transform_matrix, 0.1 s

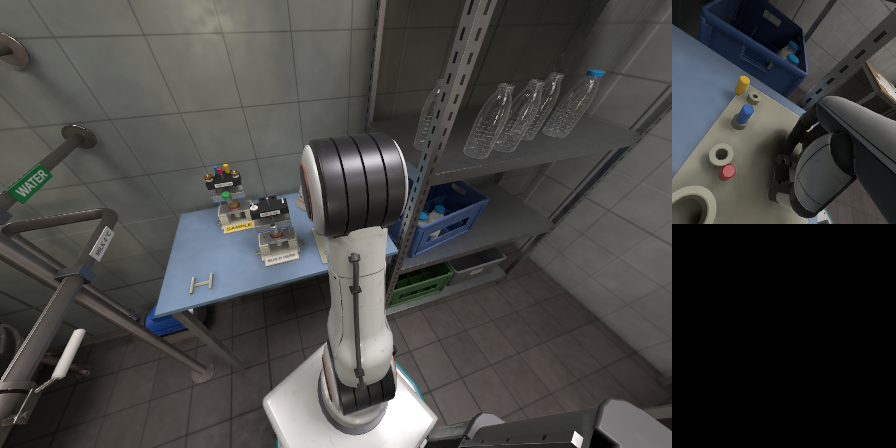R 391 -307 804, 0 0 -100, -49 -87 0, 6, tips 24 47 154, 26 84 156, 9 63 92, -14 59 82, -31 58 74. Base. Camera 3 103 1461, 54 -46 -70, -65 -76 0
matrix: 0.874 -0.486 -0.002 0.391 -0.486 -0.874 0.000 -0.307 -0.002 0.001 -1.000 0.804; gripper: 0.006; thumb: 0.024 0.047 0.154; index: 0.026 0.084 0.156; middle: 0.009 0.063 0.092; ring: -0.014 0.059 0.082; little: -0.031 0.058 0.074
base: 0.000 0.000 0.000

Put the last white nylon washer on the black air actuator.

matrix: 0.874 -0.486 -0.002 0.392 -0.486 -0.874 0.000 -0.307 -0.002 0.001 -1.000 0.811; gripper: 0.000; thumb: 0.025 0.049 0.153; index: 0.026 0.082 0.155; ring: -0.015 0.060 0.082; little: -0.030 0.058 0.074
